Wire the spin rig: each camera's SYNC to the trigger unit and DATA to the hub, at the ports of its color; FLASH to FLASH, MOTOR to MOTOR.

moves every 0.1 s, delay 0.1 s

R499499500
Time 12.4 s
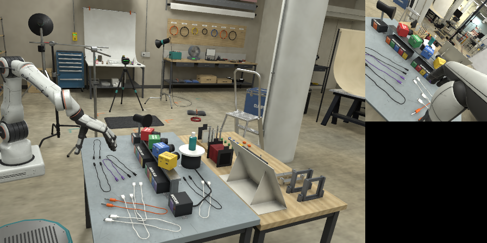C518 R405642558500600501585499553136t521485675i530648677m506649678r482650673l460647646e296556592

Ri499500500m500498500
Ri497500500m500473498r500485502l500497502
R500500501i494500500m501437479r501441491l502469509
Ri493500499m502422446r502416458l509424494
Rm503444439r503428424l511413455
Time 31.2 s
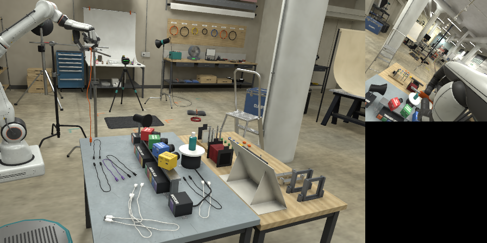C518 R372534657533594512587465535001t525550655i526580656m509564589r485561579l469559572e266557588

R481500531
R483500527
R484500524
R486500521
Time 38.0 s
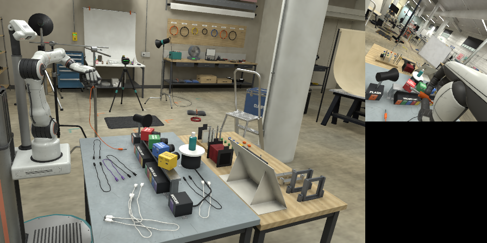C518 R362601693535594497593465487001t524550655i526580656m509564589r485561579l469559572e320558592

hold
hold
hold
hold
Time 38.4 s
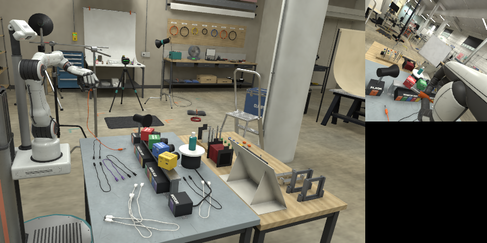C518 R361603692534594496593466487000t524551655i526580656m509564589r485561579l469559572e320558592

R507509495500503502500t502510496i502491496r500500501
R515520491501507504500t502518491i503484491m500499502r500500502l501499502
R523531487501510506500t504525486i505477485r500500501l501499501
R527538484501512507500t504525486m500500501l501500500
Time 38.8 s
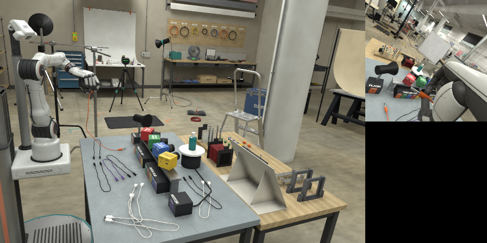C518 R365609690529595494593470480000t524551654i526580656m509564590r485561581l469559573e317558592

R529542482502513507500t504525486i505476485m500501499r500501498
R530542481503513506500t504525487l500501499
R530543480503514506500m500500499
R530543481503514506500m500500499
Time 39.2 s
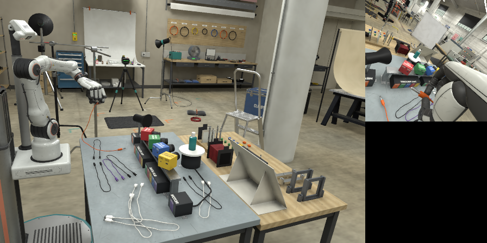C518 R376628682517598493590481462000t525552654i526580656m509564590r486561580l469559572e312557595

R530542481503513506500
R530542481504513506500
R529542481504514505500
R528540481504513505500
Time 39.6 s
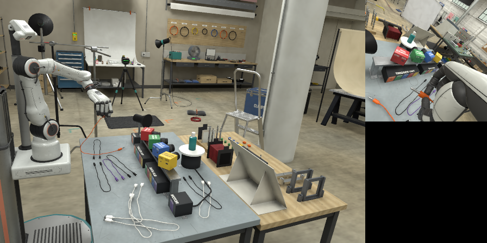C518 R388647674506600496582493443000t525553654i526580656m509564589r486561580l469560572e310556604

R523532485504510503500
R516523488503507502500
R507511494501504500500
hold
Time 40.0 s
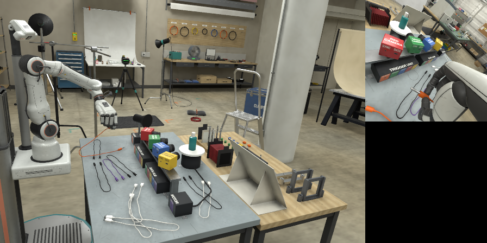C518 R397660668499600501573501432000t525553654i526580656m509564589r486561580l469560572e312555610

R500499499
hold
hold
R503510502501503501500
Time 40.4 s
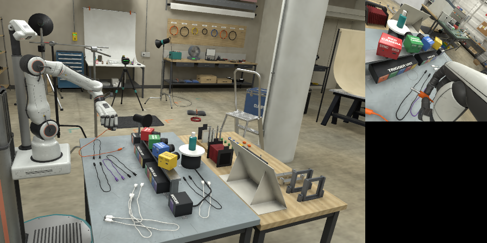C518 R397660668500600501573500432000t525553654i526580656m509564589r486561580l469560572e312555610

R507521504502507503500
R511533507503511504500
R513541509505513504500
R514545509506515504500
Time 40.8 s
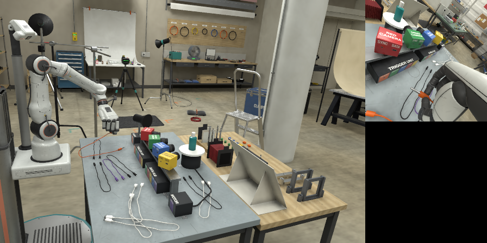C518 R400671670496600504564506423000t525553654i526580656m509564589r486561580l469560572e322555622

R514546508506516503500
R515546509506515503500
R516544510506514503500
R518532510505510501500
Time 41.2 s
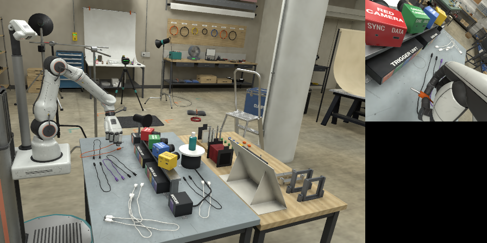C518 R407692675493599514544516411000t525553654i526580656m509564589r486561580l469560572e338560637

R521521510503506500500
R521512509
R517507507
R510503504
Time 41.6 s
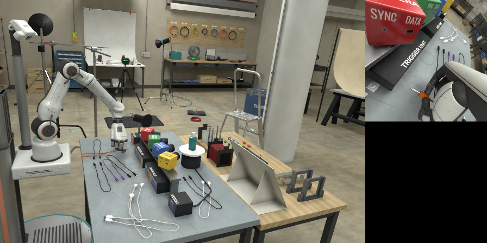C518 R416701679493598517536519409000t525553654i526580656m509564589r486561580l469560572e347564644

hold
hold
hold
hold
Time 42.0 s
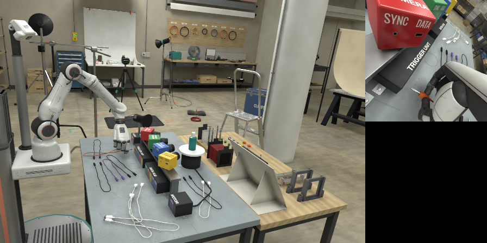C518 R417701680493598518537519409000t525553654i526580656m509564589r486561580l469560572e347565644

hold
R499498499
hold
hold
hold
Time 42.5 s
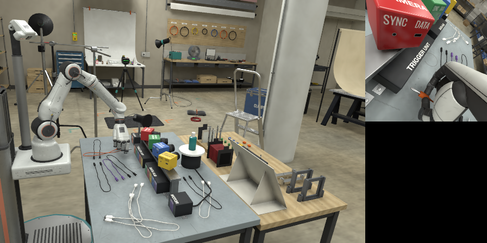C518 R417701680493598518537519409000t525553654i526580656m509564589r486561580l469560572e347564644

R504501501501501499500
R508501503501502498500
R509501503501502498500
R508500502
R507499502
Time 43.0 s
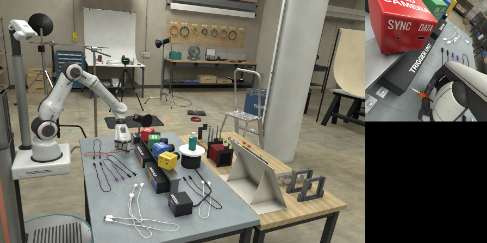C518 R421702682496598519535519408000t525553654i526580656m509564589r486561580l469560572e349566645

R506499502t505524488i505476484
hold
hold
hold
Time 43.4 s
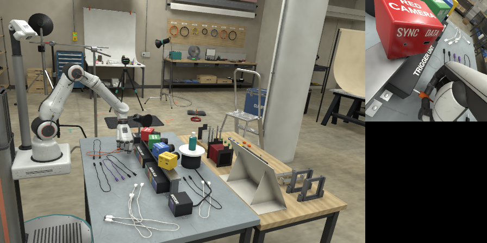C518 R423702682496598519535519408000t525552654i526580656m509564589r486561580l469560572e350566646

R503499501
R507499502
R509499503
R508499503
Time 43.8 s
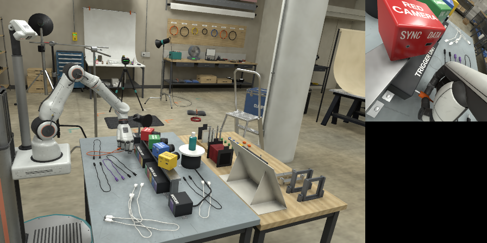C518 R424702683496598519535519408000t524552654i526580656m509564589r486561580l469560572e351567647

R509499504501501499500
R510499505
R511498506500501500500
R512498507500501500500
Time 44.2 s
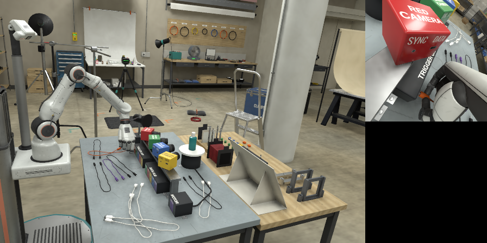C518 R427702684496598519533519408000t523553654i526580656m509564589r486561580l469560572e353569648

R514498508t505524486i505476485
R515498508501500499500
R509499505
hold
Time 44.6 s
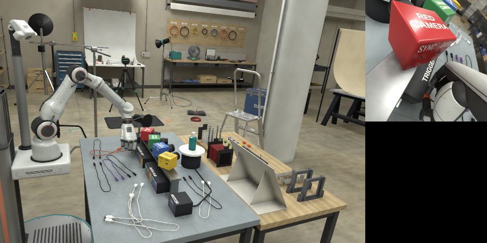C518 R430701685497598519531519407000t521553653i526580656m509564589r486561580l469560572e354570649

R507499504500499500500
hold
hold
R502499501
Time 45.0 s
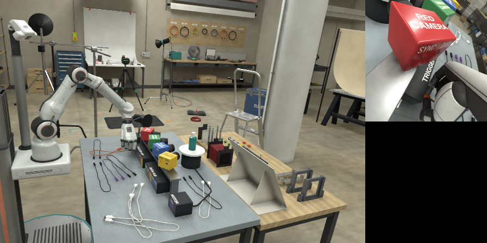C518 R430701685497598519531519407000t521553653i526580656m509564589r486561580l469560572e355570649

R498499498
R497499498
hold
hold
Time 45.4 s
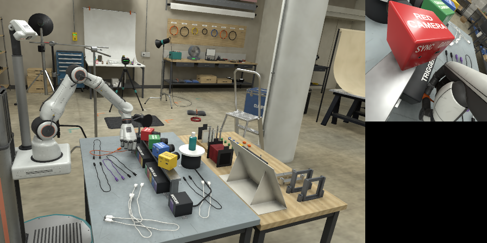C518 R429701685497598519532519407000t523553654i526580656m509564589r486561580l469560572e354569649

Rt502513494i502487493
Rt499500500i500499500
Rt500499500i500501500
Rt500499500i500501500
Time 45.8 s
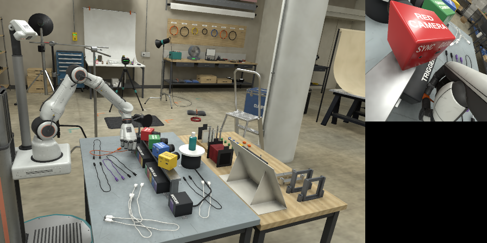C518 R429701685497598519532519407001t523551654i526582657m509564589r486561580l469560572e354569649

Rt500498499i500501499
Rt500498499i500502499
Rt501491501i499509499m500498506r500497504l501497503
Rt501492501i498510500m500497510r500496505l500498504
Rt502495501i499506501m500497511r500497510l501497508
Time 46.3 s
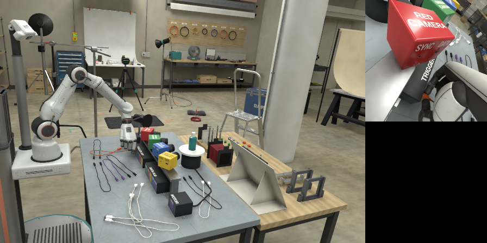C518 R429701685497598519532519407008t523545654i526588656m509563592r486559582l469558574e354569649

Rt501499500m500500509l501500505
Ri500499500m500501506r500499505l501500503
Ri500499500m500501504r500500503l501500502
R499495498r500500503l500500502
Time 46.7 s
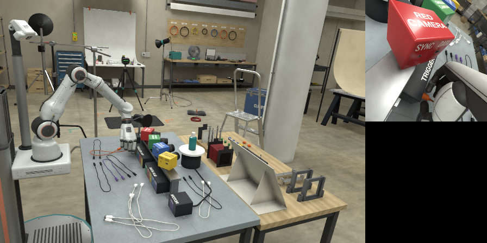C518 R429701685497598519532519407013t524542654i525591656m509562603r486557590l469557580e354569649

R498488496r500500503l500500502
R492480494m500500501r500500502l500500502
R484476492
R480477492l501499502
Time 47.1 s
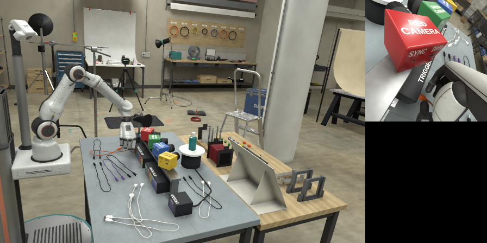C518 R426695684497598519532519407012t524543654i525591657m509562605r486557593l469557583e348565644

R482482493
R489489495
R495495497
R499499499
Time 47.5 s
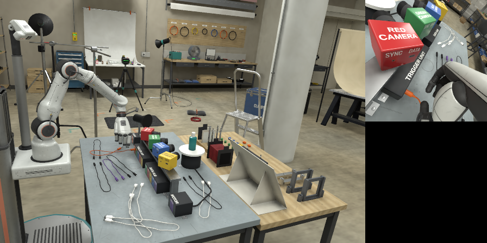C518 R420689681497598519532519407012t524543654i525591657m509562605r486557594l470556584e343562641

hold
hold
R496499501499496500500
R493499503498492500500
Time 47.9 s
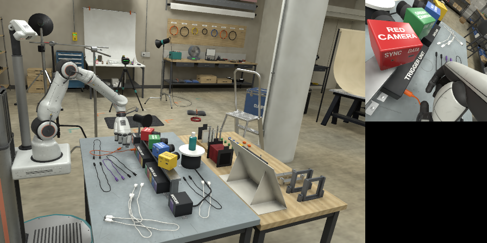C518 R420689682497598519533519407012t524543654i525591657m509562605r486557594l470556584e343562641

R489498506497488499500
R486498507497485498500
R484499508497483498500
R485499508497482498500
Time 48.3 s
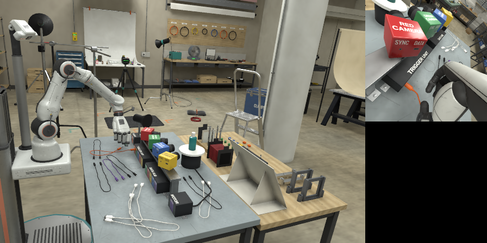C518 R415688685495599514550514415012t524543654i525591657m509562605r486557594l470556584e339561640

R485499508496483498500
R484500508496483498500
R485503508497483498500
R485505507498483497500
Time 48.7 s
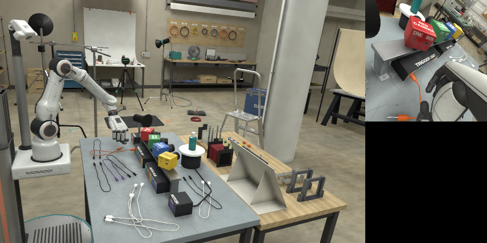C518 R408689688495600506572507431012t524543654i525591657m509562605r486557594l470556584e334559639

R485510507498483497500
R485515507498484497500
R488515505498487498500
R491511503499491498500
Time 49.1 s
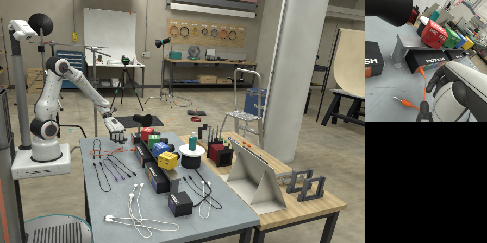C518 R403694692499600501587501450012t524543654i525591657m509562605r486557594l470556584e332559640

R495506501
R499502499501499500500
hold
R500499499
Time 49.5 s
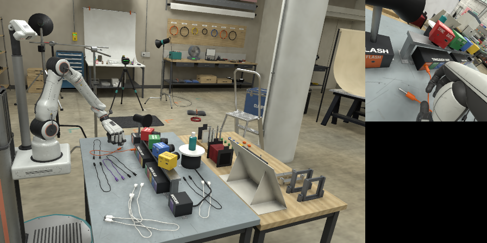C518 R401697693500600500590500456012t524543654i525591657m509562605r486557594l470556584e331559640

R500500500
R503506505
R506513510
R506518511
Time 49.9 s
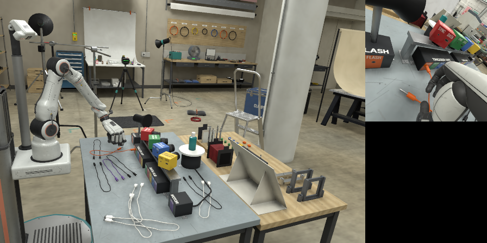C518 R402699694500600501590500456012t524543654i525591657m509562605r486557594l470556584e334561644

R504518508
R502514504
R501511501
R500509500
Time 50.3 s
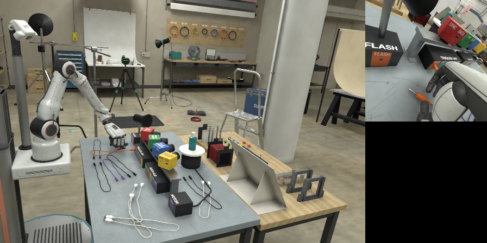C518 R404706698500600500590500455012t524543654i525591657m509562605r486557594l470556584e337564650

R500508499
R500505499
hold
R499501499
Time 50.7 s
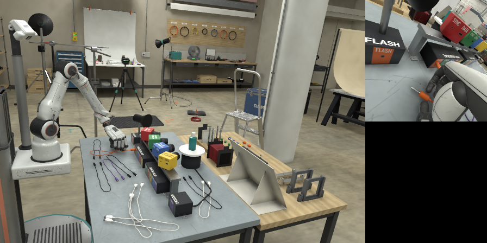C518 R404709698500600501590500455012t524543654i525590656m509562605r486557594l470556584e338565652

hold
Rt500502500i500498501
Rt500505500i500496501
hold
Ri500496501
Rt500502500i500496501
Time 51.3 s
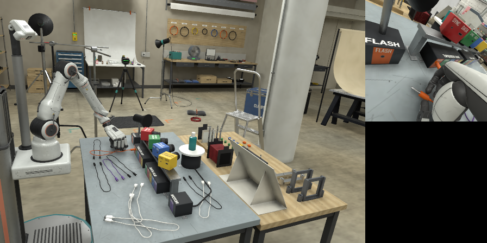C518 R404709698501600501590500455006t524547655i525587656m509562605r486557594l470556584e338565652

Rt500502500i500496501
Rt500503500i500496501
Rt500503500i500496501
Rt500504500i500496501
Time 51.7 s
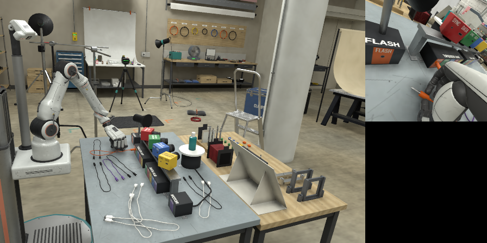C518 R404709698501600501590500455002t524549655i526583656m509562605r486557594l470556584e338565652

Rt500500499i500499500
Rt500502498i500498499m500500496r500501496l500500497
Rm500499495r500500496l501501496
Rt501504498i501497499r500500496
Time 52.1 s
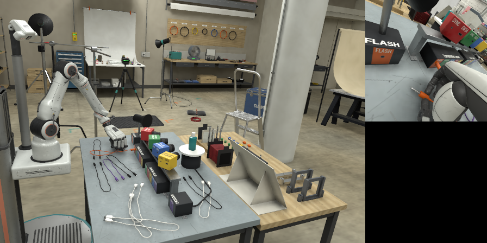C518 R404709698500600501590500455001t524549654i526582656m509562603r486557592l470556583e338565652

Rt501504499m500500495r500500496l501501496
Rm500500495r500500496
Rr500501496l500501497
Rm500500496r500501496l500501497
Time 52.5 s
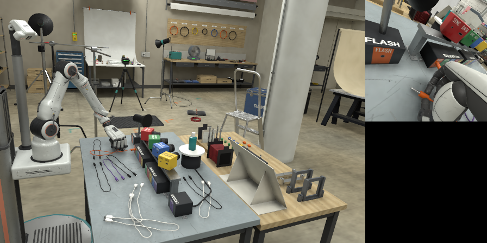C518 R404709698500600501590500455000t525550654i526582656m509561597r486557587l470557578e338565652

R500499499t500505498i500495499m500501497
R500493499t502513494i502488494m500502498r499502498
R500485499t503522489i504480489
R499476501500502500500t504525487i505477486m500501498r500502498l500501499
